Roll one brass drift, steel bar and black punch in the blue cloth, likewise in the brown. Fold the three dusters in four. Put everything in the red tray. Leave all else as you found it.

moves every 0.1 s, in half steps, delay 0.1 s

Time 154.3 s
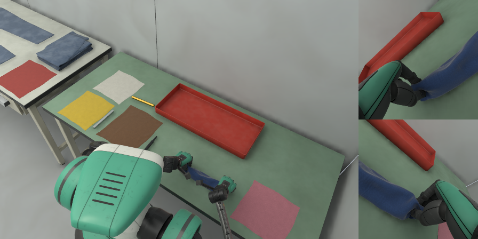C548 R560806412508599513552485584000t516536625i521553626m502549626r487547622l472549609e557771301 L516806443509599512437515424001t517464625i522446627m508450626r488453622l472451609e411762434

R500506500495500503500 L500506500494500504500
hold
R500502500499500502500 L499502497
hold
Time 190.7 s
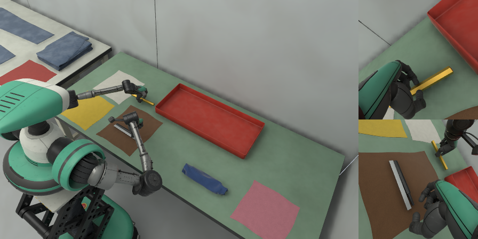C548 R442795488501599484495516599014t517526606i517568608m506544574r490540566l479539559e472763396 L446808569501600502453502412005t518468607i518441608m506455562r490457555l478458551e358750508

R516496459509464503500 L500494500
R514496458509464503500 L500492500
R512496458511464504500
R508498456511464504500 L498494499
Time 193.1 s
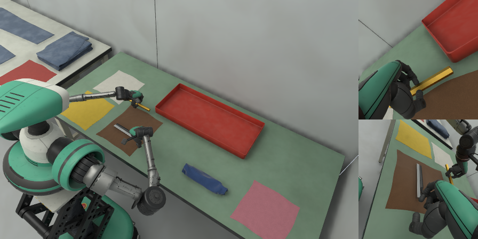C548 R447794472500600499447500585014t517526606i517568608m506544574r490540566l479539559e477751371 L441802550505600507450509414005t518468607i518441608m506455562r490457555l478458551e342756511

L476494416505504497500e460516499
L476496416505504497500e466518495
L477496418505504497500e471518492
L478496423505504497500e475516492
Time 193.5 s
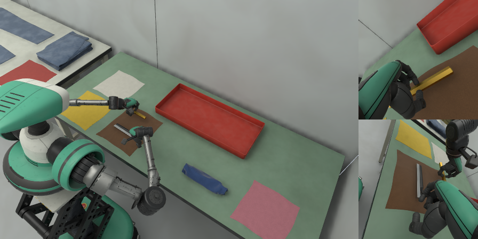C548 R447794472500600499447500585014t517526606i517568608m506544574r490540566l479539559e477752371 L436801533508599511448513416005t518468607i518441608m506455562r490457555l478458551e334760511

L479496432505504497500e479514493
L480498440503504497500e481512494
L480500447503504497500e483512494
L481500451503502497500e485510493
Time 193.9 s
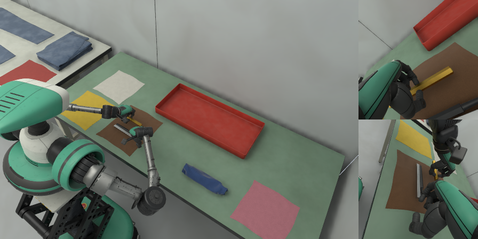C548 R447794472500600499447500585014t517526606i517568608m506544574r490540566l479539559e477752371 L432801520510598514446518418005t518468607i518441608m506455562r490457555l478458551e330763509

L483500452503502499500
L484500454503502499500
L483502456505502497500
L482506458505502497500
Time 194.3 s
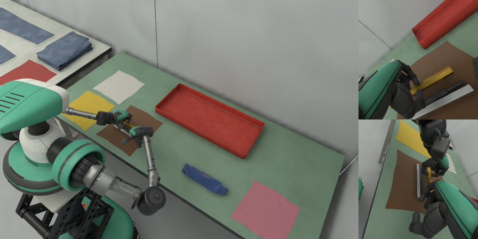C548 R447794472500600499447500585014t517526606i517568608m506544574r490540566l479539559e477751371 L428802511512598517445521419005t518468607i518441608m506455562r490457555l478458551e327765508

L483504463
L484506465503502499500
L488504473503502497500
L490504480t498494496
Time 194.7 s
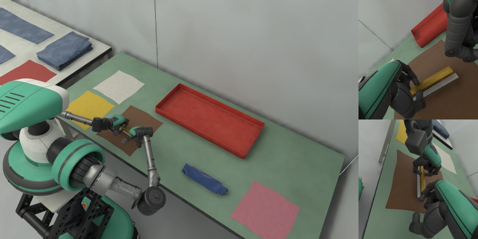C548 R447794472500600499447500585014t517526606i517568608m506544574r490540566l479539559e477752371 L425803503514597519444524421005t518468607i518441608m506455562r490457555l478458551e325768506

L492502485
L495502490502502501500e499498502
L497498495e501496504
Le499496504
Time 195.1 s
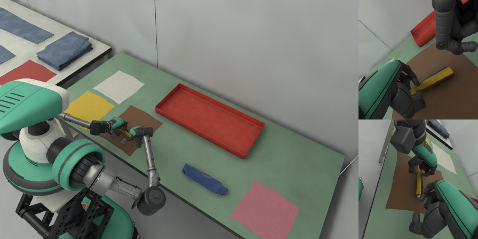C548 R447794472500600499447500585014t517526606i517568608m506544574r490540566l479539559e477752371 L424804501515597521443525422005t517468607i518441608m506455562r490457555l478458551e324769505

hold
hold
L499500497498500499500
L499500497499498497500
L501502498497498495500
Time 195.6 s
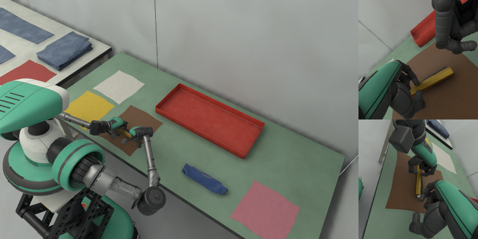C548 R447794472500600499447500585014t517526606i517568608m506544574r490540566l479539559e477751371 L424804500515597520443525421005t517468607i518441608m506455562r490457555l478458551e323768505

L501502498
L501504498497500497500
L499506497496500494500
L498508499496498494500
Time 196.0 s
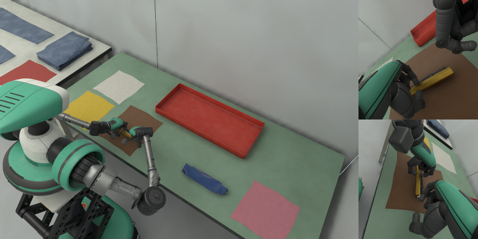C548 R447794472500600499447500585014t517526606i517568608m506544574r490540566l479539559e477751371 L424805500518597518445525421005t517468607i518441608m506455562r490457555l478458551e323769504

L498508499497498495500
L500508500
L500510500499500497500
L500510500
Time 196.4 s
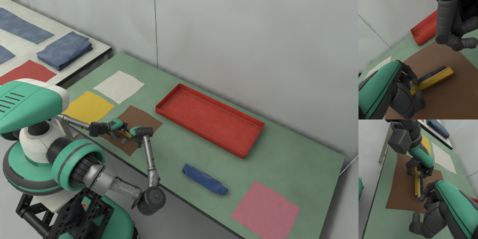C548 R447794472500600499447500585014t517526606i517568608m506544574r490540566l479539559e477751371 L424808500521596517446526420005t517468607i518441608m506455562r490457555l478458551e321770504

L500508500
hold
L498500499
L498498499
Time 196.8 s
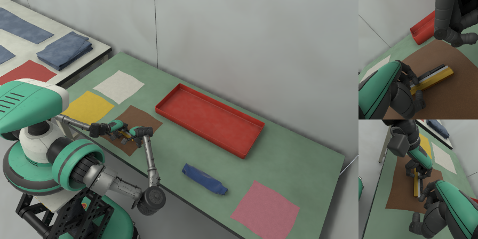C548 R447794472500600499447500585014t517526606i517568608m506544574r490540566l479539559e477751371 L424810500521596516446526420005t517468607i518441608m506455562r490457555l478458551e320770503

hold
L500498500t500496498i502508495
Lt500498499i501503499
Lt500501500i500499500
Lt500501500
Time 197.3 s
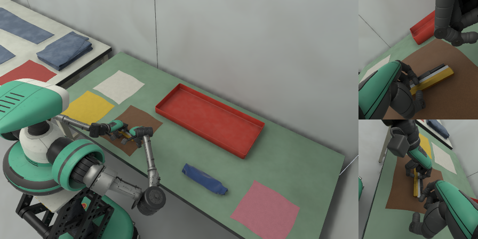C548 R447794472500600499447500585014t517526606i517568608m506544574r490540566l479539559e477751371 L424810500521596516446526420005t517468607i519441609m506455562r490457555l478458551e320770503

Lt500502500i499498499
L500500500t500503500i499495500m500500501r500501501l500500501
Lt500506499i499492499m500501506r500502504l500501504
Lt500504499i499494500m500500507r500503505l500501503
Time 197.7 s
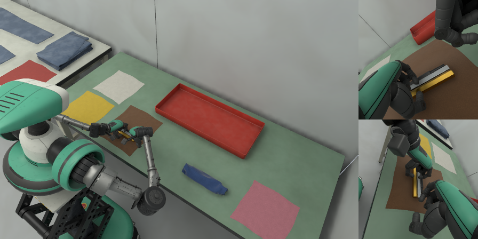C548 R447794472500600499447500585014t517526606i517568608m506544574r490540566l479539559e477751371 L424809500521596516446526420010t517471607i518437608m506455563r490458556l478458551e320770503

Lm500500506r500501506l501502505
Li500499500m500500506r500500503l501500503
Lr500500502l500500503
Lr500500502l500500502
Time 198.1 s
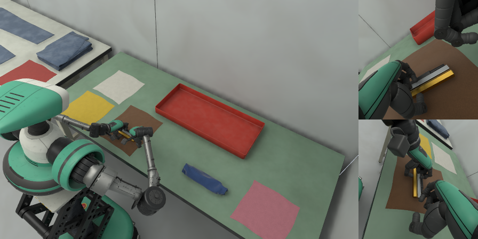C548 R447794472500600499447500585014t517526606i517568608m506544574r490540566l479539559e477751371 L424810500521596516446526420015t517474606i517432608m506456572r490459562l478460556e320770503

Lm500500501
Lr500500502
Lm500500501r500500502l501500501
hold
hold
Ll500501501
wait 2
L498484499
L494468498500502500500
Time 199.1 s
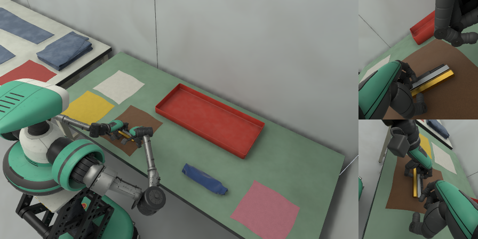C548 R447794472500600499447500585014t517526606i517568608m506544574r490540566l479539559e477751371 L424810500521596516446526420015t517474606i517432608m506456574r490460566l479461560e320770503

L490460499499508502500e492482518
L488464498499514504500e484476522
L485470499499520504500
L483474501499524504500
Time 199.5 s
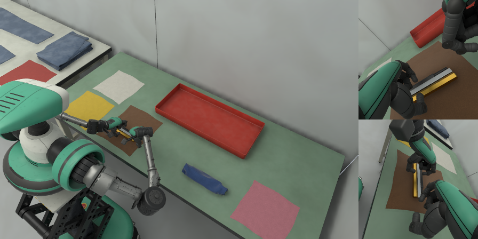C548 R447794472500600499447500585014t517526606i517568608m506544574r490540566l479539559e477752371 L423803500521597515442525422015t517474606i517432608m506456574r490460566l479461560e319767506

L478480501499526504500
L476482502498526506500
L473486504500526506500
L471488505501526504500
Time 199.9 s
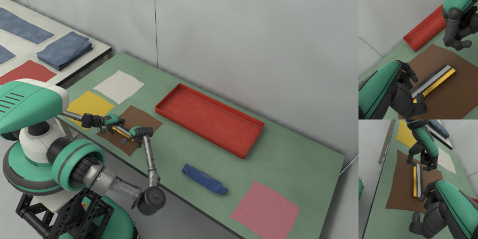C548 R447794472500600499447500585014t517526606i517568608m506544574r490540566l479539559e477752371 L419799500520597510429522433015t517474606i517432608m506456574r490460566l479461560e311762510

L467492504499526504500
L465492505499524504500
L469494504499520504500
L478498503499514504500
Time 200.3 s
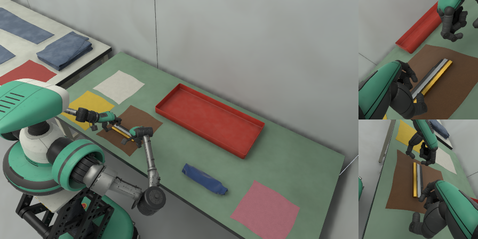C548 R447794472500600499447500585014t517526606i517568608m506544574r490540566l479539559e477752371 L412797501518598507417519447015t517474606i517432608m506456574r490460566l479461560e301754511

L489500501
hold
hold
hold
hold
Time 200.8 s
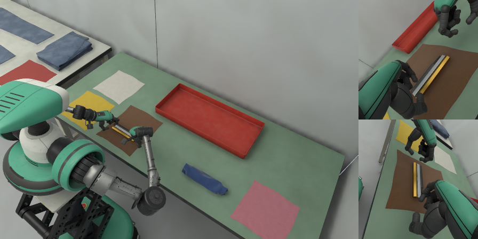C548 R447794472500600499447500585014t517526606i517568608m506544574r490540566l479539559e477752371 L409797501517598505414517452015t517474606i517432608m506456574r490460566l479461560e297751512

hold
L499502502500502500500
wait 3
Lt500500501i499499502
Lt501506509i498492511
Lt501519517i498478517
